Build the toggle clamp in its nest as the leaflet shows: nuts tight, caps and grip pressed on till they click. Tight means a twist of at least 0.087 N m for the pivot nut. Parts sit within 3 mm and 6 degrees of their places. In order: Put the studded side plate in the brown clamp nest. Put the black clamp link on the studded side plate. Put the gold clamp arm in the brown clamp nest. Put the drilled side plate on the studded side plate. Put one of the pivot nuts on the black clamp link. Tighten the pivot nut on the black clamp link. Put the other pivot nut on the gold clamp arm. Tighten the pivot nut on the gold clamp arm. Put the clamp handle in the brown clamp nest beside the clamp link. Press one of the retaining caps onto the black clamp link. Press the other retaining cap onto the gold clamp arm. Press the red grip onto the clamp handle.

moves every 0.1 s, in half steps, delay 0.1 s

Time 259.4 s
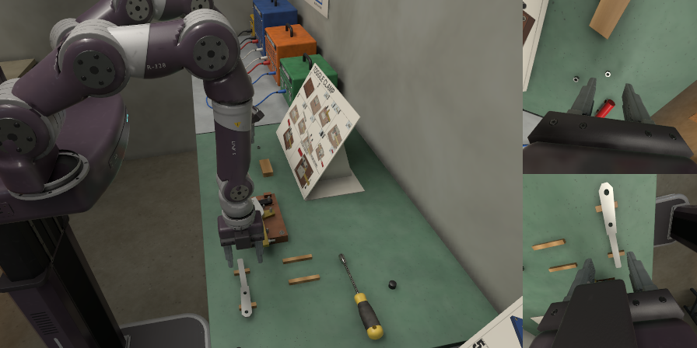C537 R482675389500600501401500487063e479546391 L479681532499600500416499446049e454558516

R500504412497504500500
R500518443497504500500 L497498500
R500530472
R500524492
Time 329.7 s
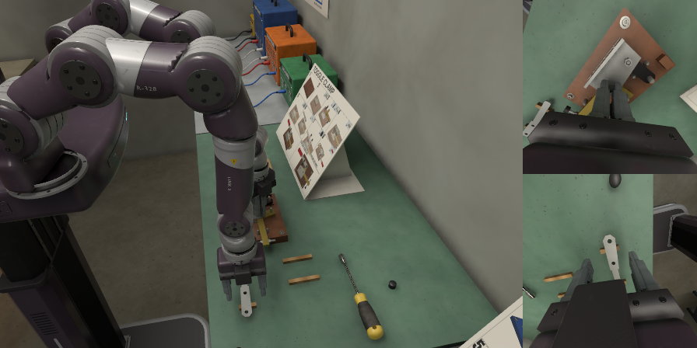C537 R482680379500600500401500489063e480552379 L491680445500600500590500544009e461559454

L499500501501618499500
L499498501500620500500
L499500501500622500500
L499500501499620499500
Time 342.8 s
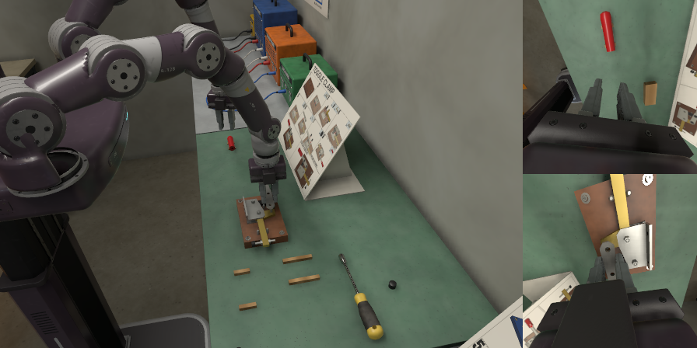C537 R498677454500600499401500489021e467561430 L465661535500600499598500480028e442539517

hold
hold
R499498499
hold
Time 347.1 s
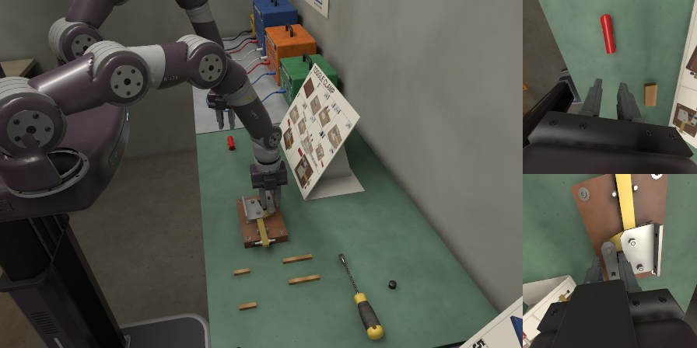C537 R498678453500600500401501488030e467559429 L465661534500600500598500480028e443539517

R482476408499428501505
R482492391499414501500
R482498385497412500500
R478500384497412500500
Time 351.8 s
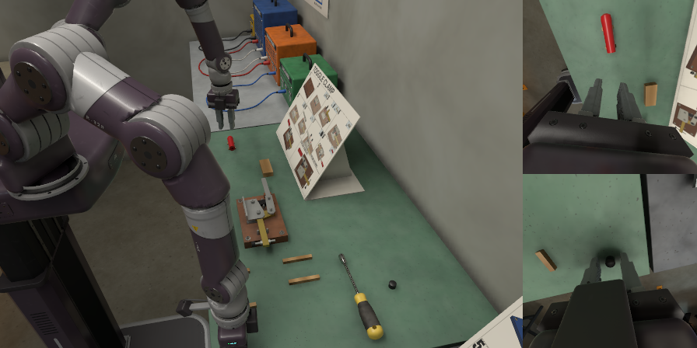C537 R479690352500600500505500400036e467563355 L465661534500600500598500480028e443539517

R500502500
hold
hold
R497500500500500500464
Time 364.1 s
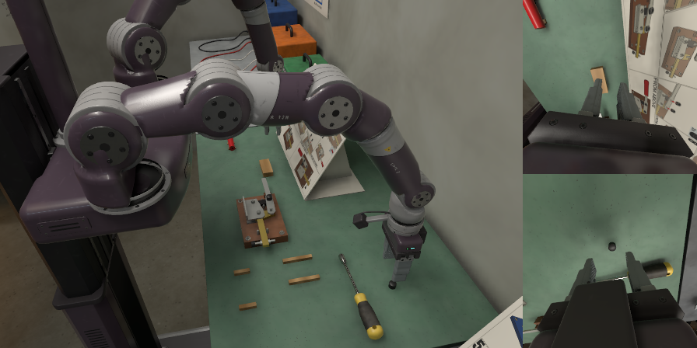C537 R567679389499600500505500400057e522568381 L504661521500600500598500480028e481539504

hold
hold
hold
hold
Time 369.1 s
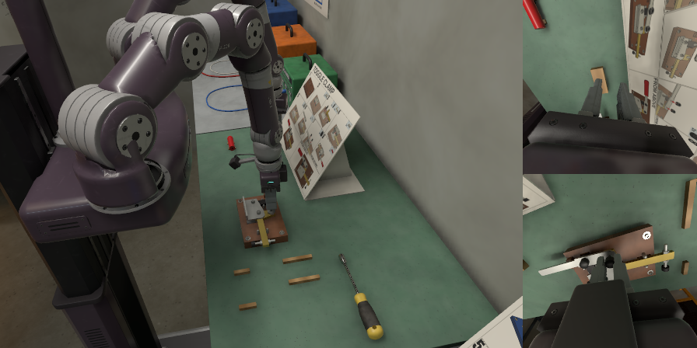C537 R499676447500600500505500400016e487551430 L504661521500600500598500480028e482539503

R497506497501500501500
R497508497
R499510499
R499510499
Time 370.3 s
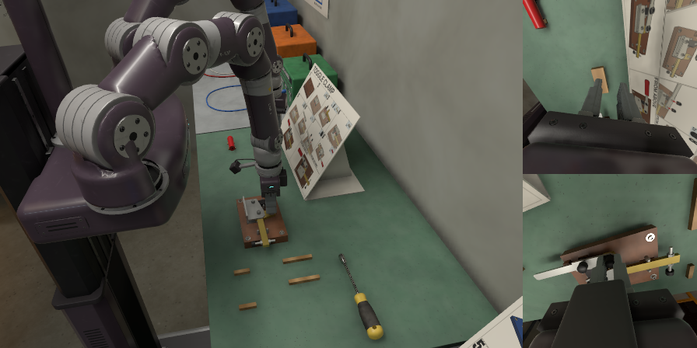C537 R498680447500600500505500400016e487555431 L504661521500600500598500480028e482540504

hold
hold
hold
hold
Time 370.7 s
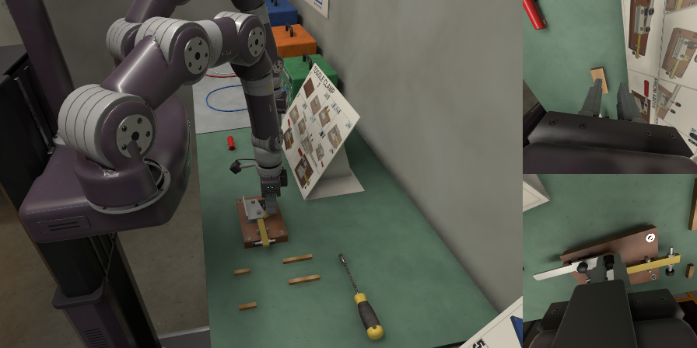C537 R499680447499600500505500400016e488555430 L504661521500600500598500480028e482539503

R499498499501502499510 L484504510500462500504
R500492497 L467508521500422500507
R501470490 L460510525500406500500
R507450479 L458508525500404500511
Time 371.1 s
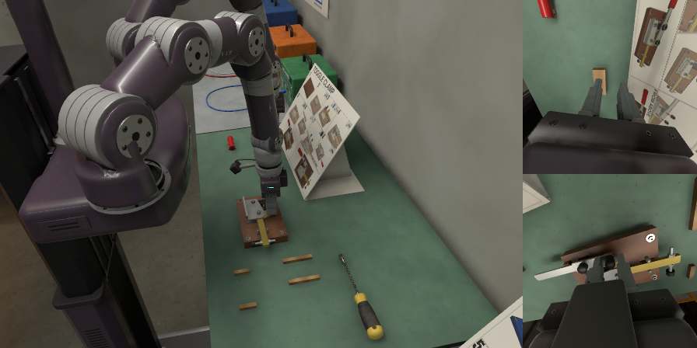C537 R499679447500600501504501400026e488553430 L500662525500600500599500517028e479540507

R521456451 L459508524501404501500
R537472421 L462508524501406501509
R545482404 L462510524501404501500
R547484403497500500500 L462510524500406500503
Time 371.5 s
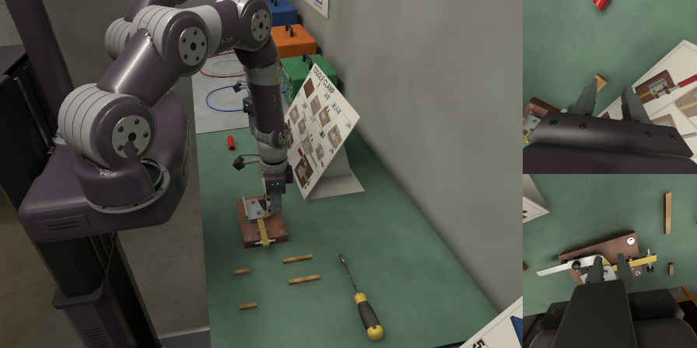C537 R504671436500600501504501400026e495545421 L492665530500600500565500576042e474542512

R544484403 L460510525500404500500
R544484403 L460508528501404501504
R545484404 L460508528501406501500
R547484403 L460508525500406500504
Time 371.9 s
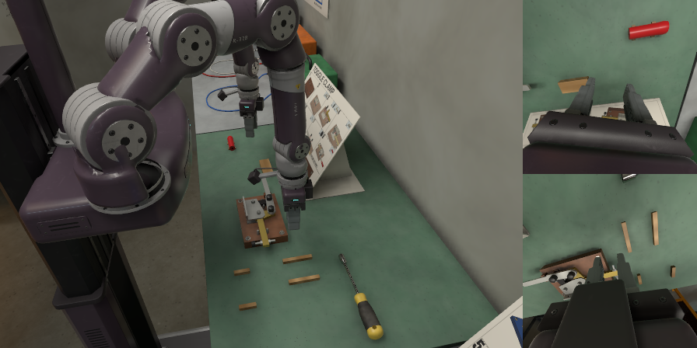C537 R514668416500600500504500400026e505541406 L484667536500600500500500600049e469544517

R547484403 L462510524500404500500
R547484403499500499503 L462508524501406501503
R545482401 L460510525501404501500
R545482401 L459510527500404500504
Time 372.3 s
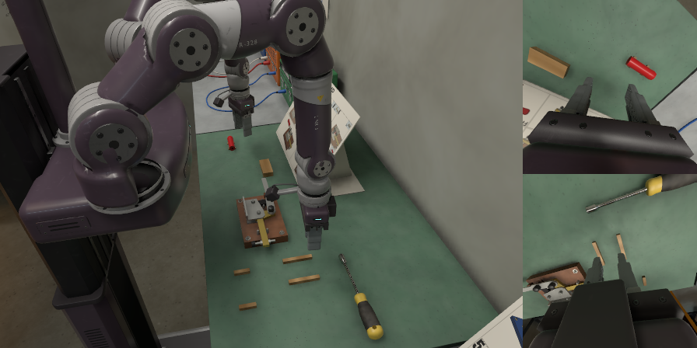C537 R524665397500600500504500400029e511538389 L476670542500600500436500577056e463547522

R545482404 L459508527500404500500
R544484408 L460508525501406501503
R541488414 L463510525501406501500
R536492422 L466514523501410501500
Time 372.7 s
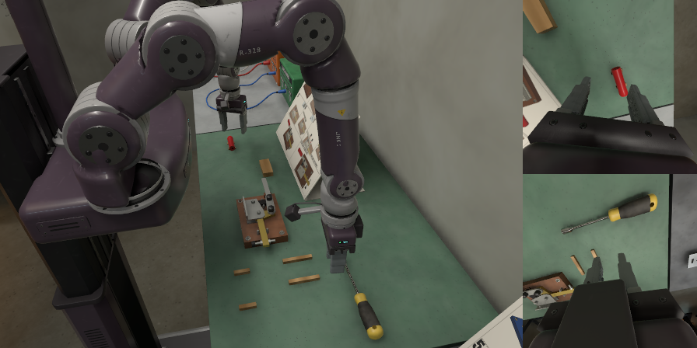C537 R533661378500600501504501400029e515536373 L468672548500600500401500517063e457549526

R528496438 L477524514500440500500
R521496453 L487532507501476499500
R511498472 L494524503501494499500
hold
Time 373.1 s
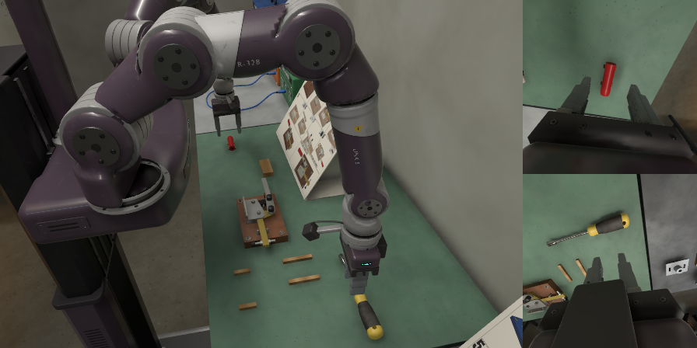C537 R539661367500600501504501400029e515537366 L464678551500600499402500481063e454555528

R499500496
L499498496
hold
hold
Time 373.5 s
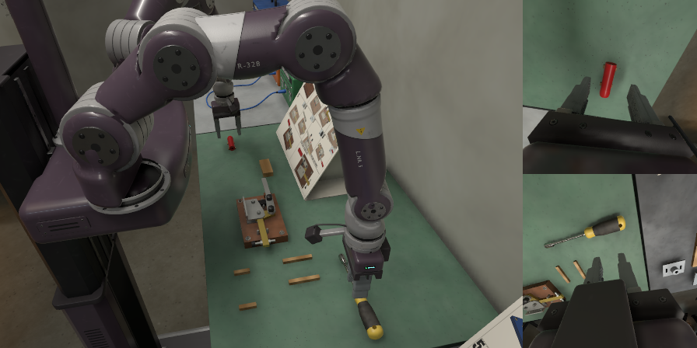C537 R539661366500600500504500400029e515537366 L464678551500600500402500481063e454555528

L501516499501504501481
L504534499501506501500
L504540499
L501534501
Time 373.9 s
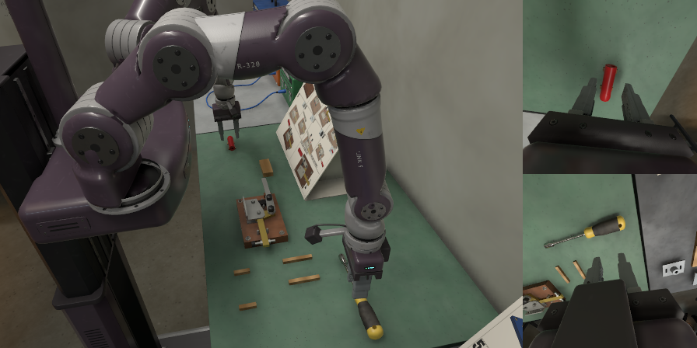C537 R539661366500600500504500400029e515537366 L465683551499600500401499483044e456561529

L499524499
L497514497
L497508497
L499506499
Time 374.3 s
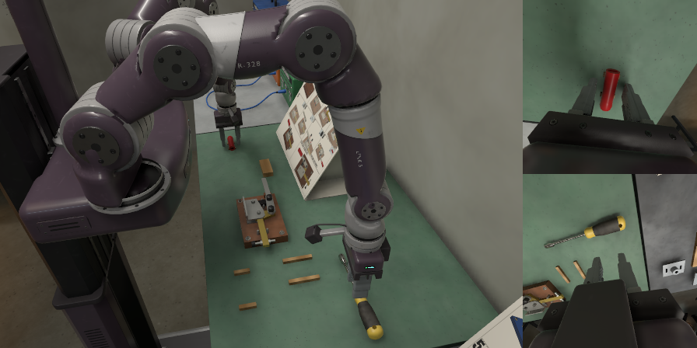C537 R539661366500600500504500400029e515537366 L465688551500600500401500483044e456565529

hold
L500502497
L499500499500502500460
L499498499500502500460
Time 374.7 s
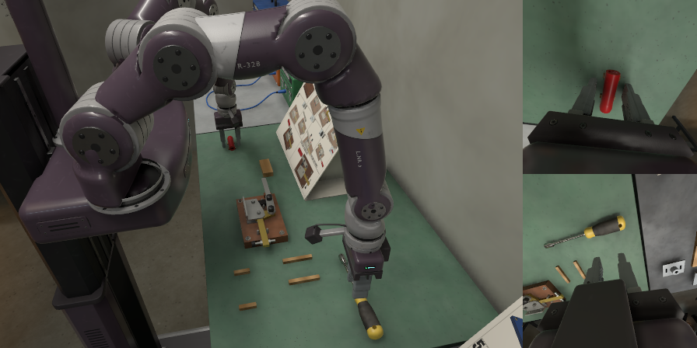C537 R539661366500600500504500400029e515537366 L465690551500600500401500483044e456566529

L499496499500500500460
L497498497500500500490
L499498499500500500490
L499498499500500500490
hold
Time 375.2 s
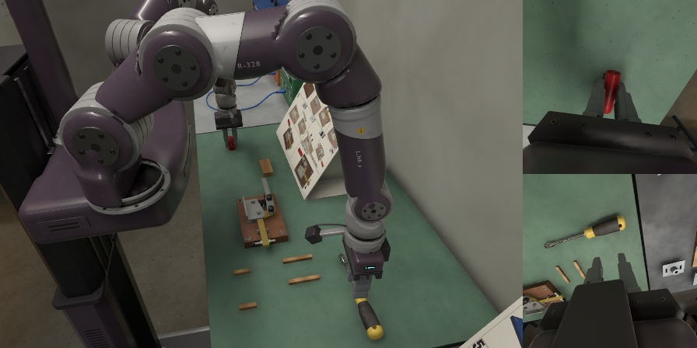C537 R539661366500600500504500400029e515537366 L465689551499600500401499484020e456566529

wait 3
L499470496
L500440494501500499500
L506418483
L514418466
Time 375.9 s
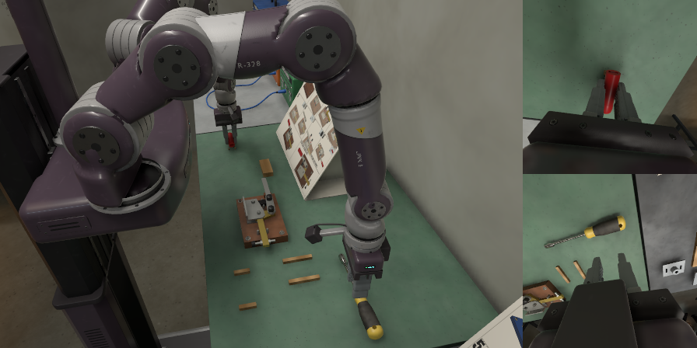C537 R539661366500600500504500400029e515537366 L465682551500600501401500484020e456556528

L526444441497500500500
L538474419
L543492410
L545496407497500500500
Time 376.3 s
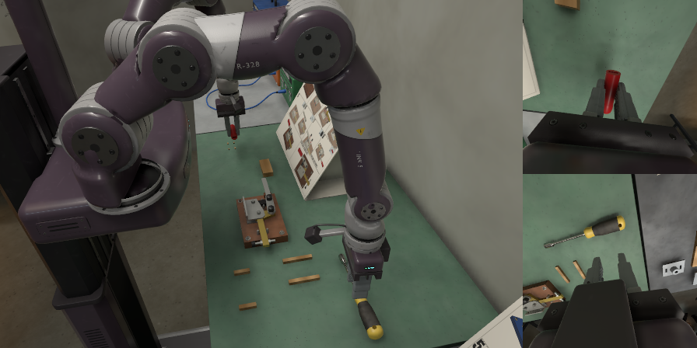C537 R539661366500600500504500400029e515537366 L472672538500600500401500484020e463547520

L544498405
L543498407
L544498405497500497500
L544498408
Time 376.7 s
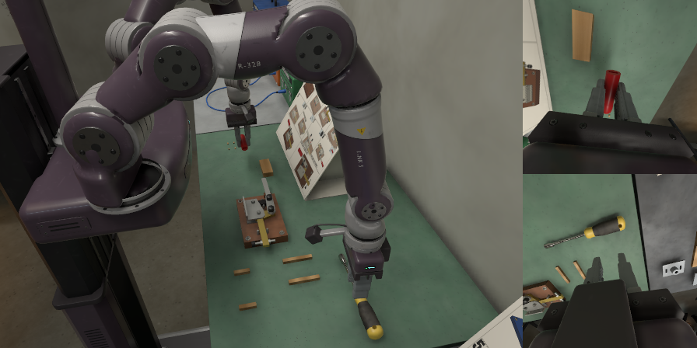C537 R539661366500600500504500400029e515537366 L481672519500600500401500484020e474545508

L545498410497500500500
L543502412497500500500
L535520434
L524536459
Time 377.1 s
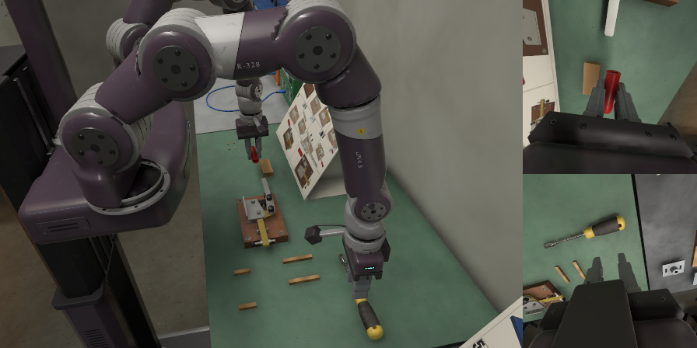C537 R539661366500600500504500400029e515537366 L490673500500600499401500484020e482547495

L510544479
L504540493
L499524499
hold
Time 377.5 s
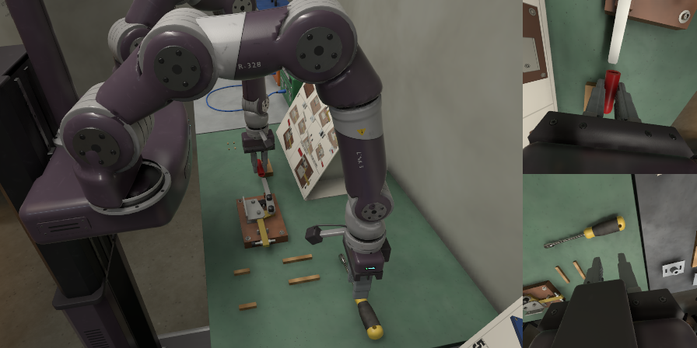C537 R539661366500600500504500400029e515537366 L492682496500600498401500484020e482556492

hold
hold
L499498499
L503500497
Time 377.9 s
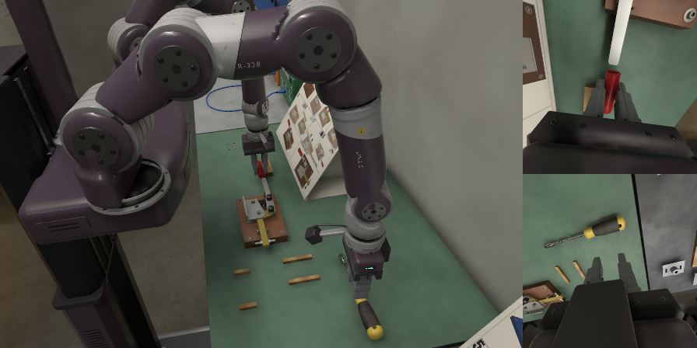C537 R539661366500600500504500400029e515537366 L492682496501600498401500484020e482555492

L504502496
L504502493
L501500490
L499498487
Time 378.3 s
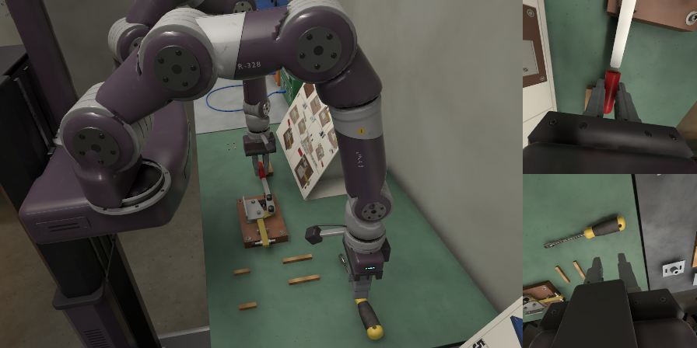C537 R539661366500600500504500400029e515537366 L493683495500600498401500484020e483556491

L501498487
L501498487
L500498489
L500498489
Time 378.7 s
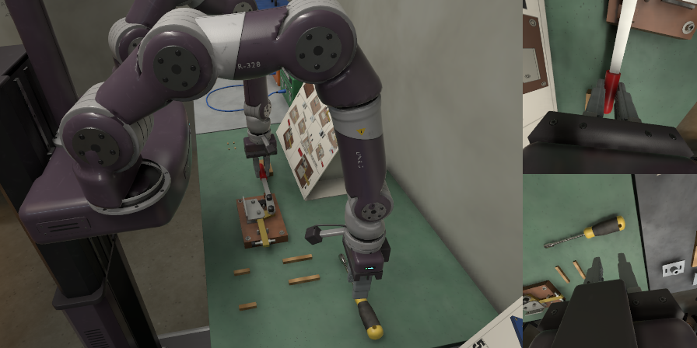C537 R539661366500600500504500400029e515537366 L494683493500600498401500484020e483556489

L499498487
L499498487
L500498489
L501498487
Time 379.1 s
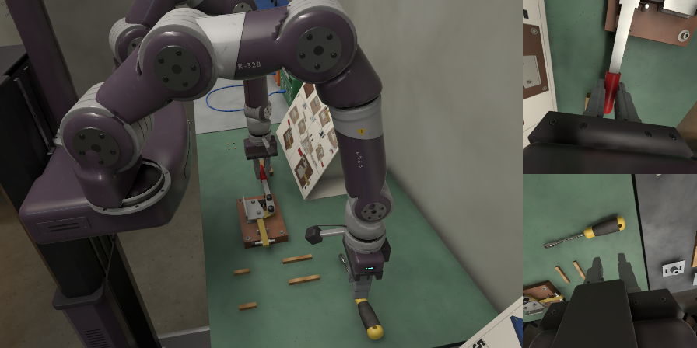C537 R539661366500600500504500400029e515537366 L494683490500600498401500484020e483556487

L501498487
L499498487
L500498489
L500498489
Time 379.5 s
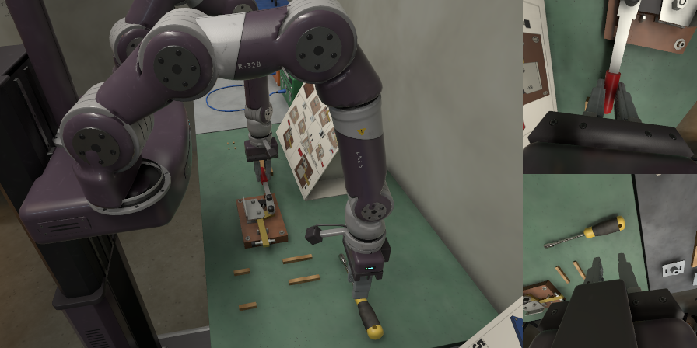C537 R539661366500600500504500400029e515537366 L495683488500600498401500484020e484556484

L500498489
L500498489
L501500487
L501498487
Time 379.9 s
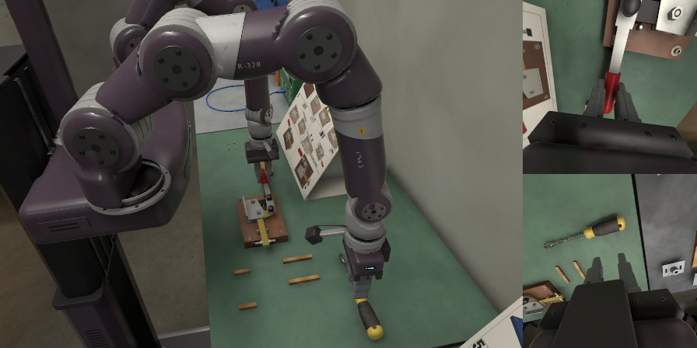C537 R539661366500600500504500400029e515537366 L495683485500600498401500484020e484556482

L499498487
L499498487
L500498489
L500498489
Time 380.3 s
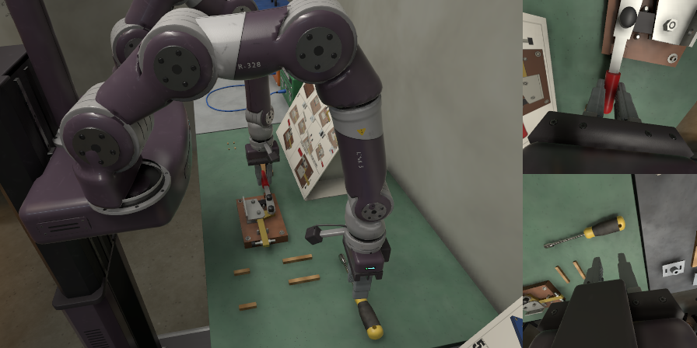C537 R539661366500600500504500400029e515537366 L495683483501600498401500484020e484556480

L500498489
L500498489
L499498487
L500498486
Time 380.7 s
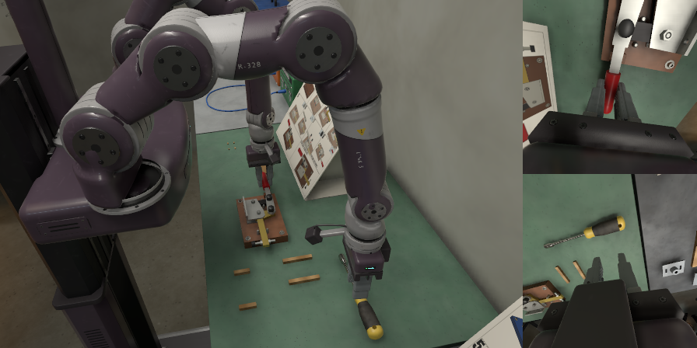C537 R539661366500600500504500400029e515537366 L496683481501600498401500484020e485556478

L500498483497500500500
L501498479
L501498476
L497498494500500500500
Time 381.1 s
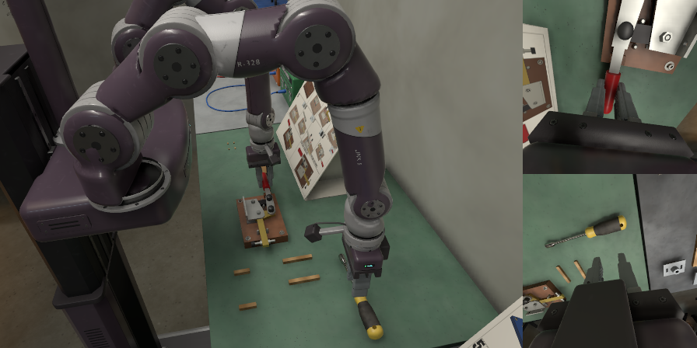C537 R539661367500600500504500400029e515537366 L496683480501600499401501484020e486556477

L497498494497500500500
hold
hold
hold
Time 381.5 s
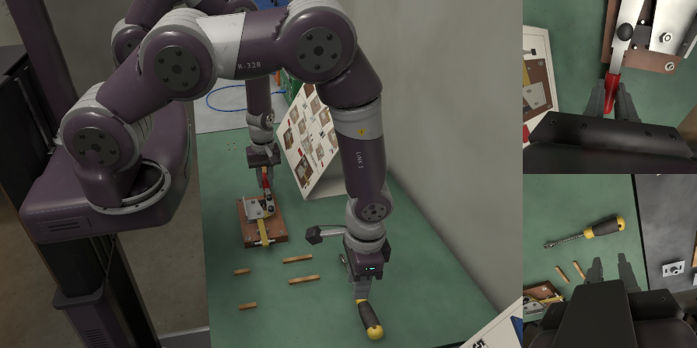C537 R539661366500600500504500400029e515537366 L496683480501600499401501485020e485556478

hold
L496498493496498501500
hold
L496498493
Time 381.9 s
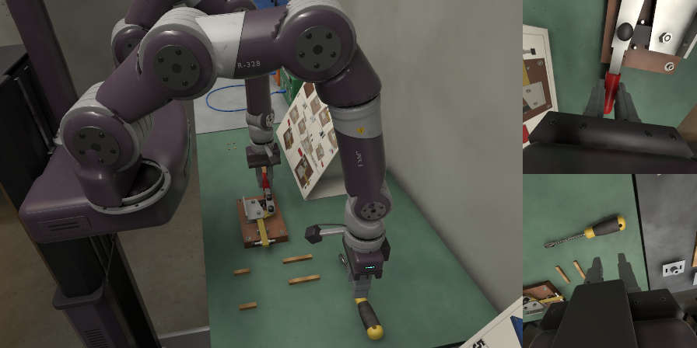C537 R539661366500600500504500400029e515537366 L496683480501600499401501484020e485556478

hold
hold
L497498497500500500500
hold
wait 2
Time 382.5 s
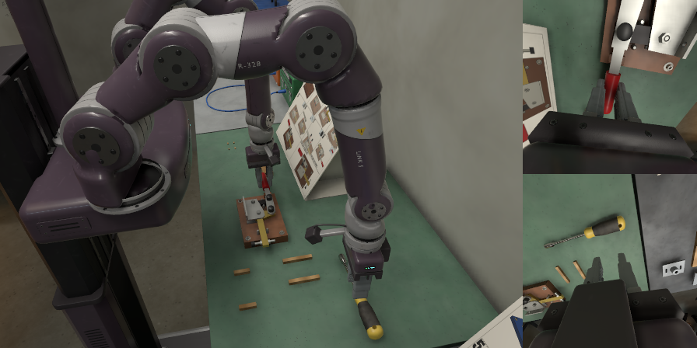C537 R539661366500600500504500400029e515537366 L496683480501600499401500484020e485556478

L499498499
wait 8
L497498500500500500511
hold
hold
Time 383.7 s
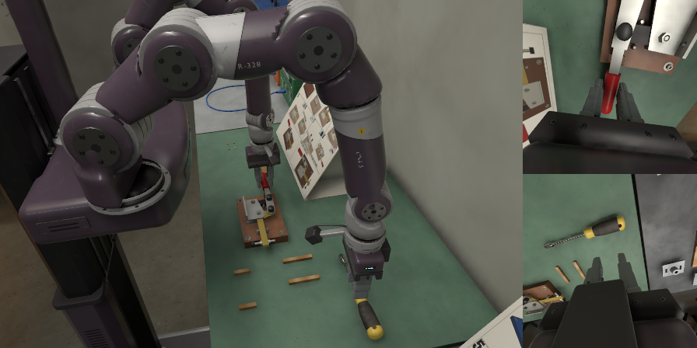C537 R539661366500600500504500400029e515537366 L496683480500600499401500484031e485556478

hold
L499486499
L496456496499500501500
L487430490499500501524
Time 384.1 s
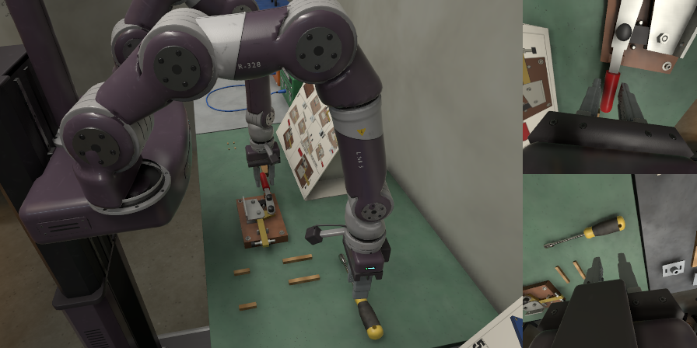C537 R539661366500600500504500400029e515537366 L495679480500600499401500484031e485552478

L472416480
L456420473500500503527
L449432469
L453446470499500501514
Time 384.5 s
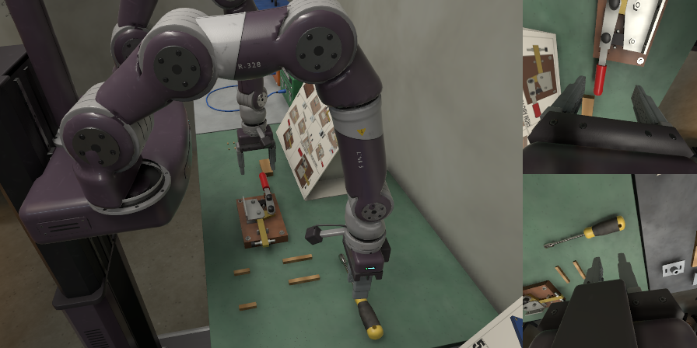C537 R539661366500600500504500400029e515537366 L487661474500600499401500484092e479536474

L462458476
L470470484
L483486491
hold
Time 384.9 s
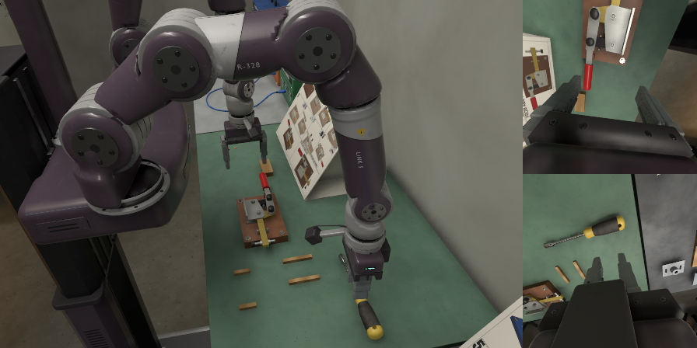C537 R539661366500600500504500400029e515537366 L483656472500600498401500484093e473529471

hold
hold
hold
hold
hold
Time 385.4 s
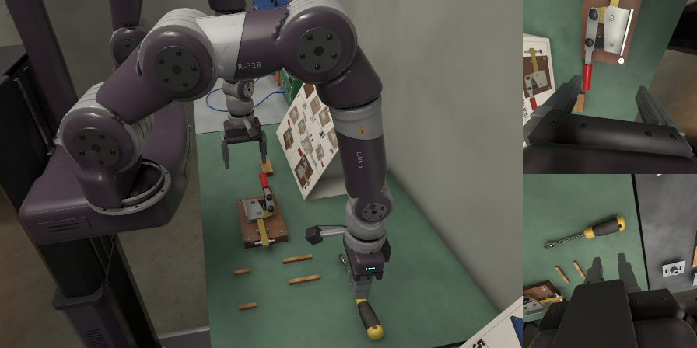C537 R539661366500600500504500400029e515537366 L483656471499600498401499484093e473529471

L497500500
hold
hold
L497498500
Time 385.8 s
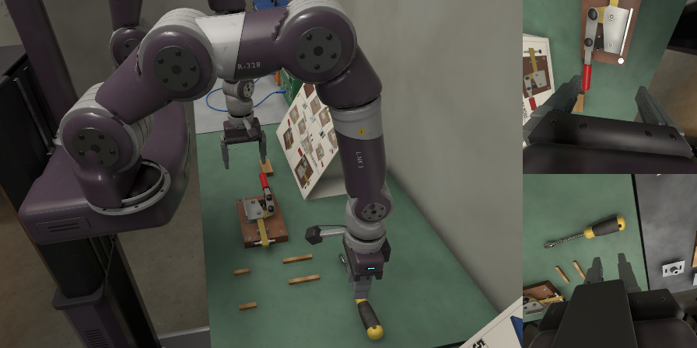C537 R539661366500600500504500400029e515537366 L483656471499600498401499484093e473530471

hold
hold
hold
hold
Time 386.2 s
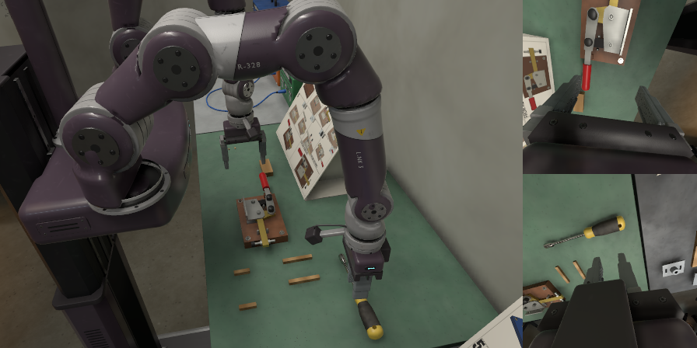C537 R539661366500600500504500400029e515537366 L483656471499600498401499484093e473529471

hold
hold
hold
hold
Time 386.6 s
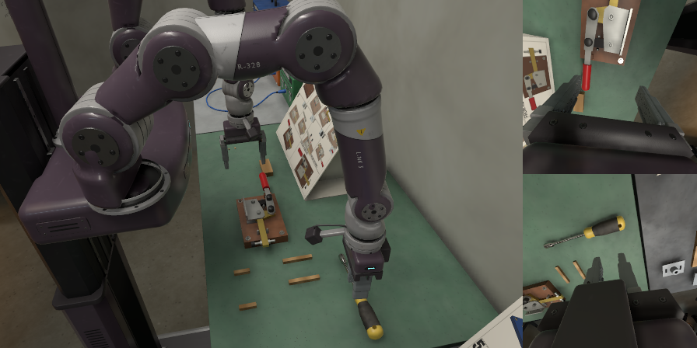C537 R539661366500600500504500400029e515537366 L483656471499600498401499484093e473529471

done
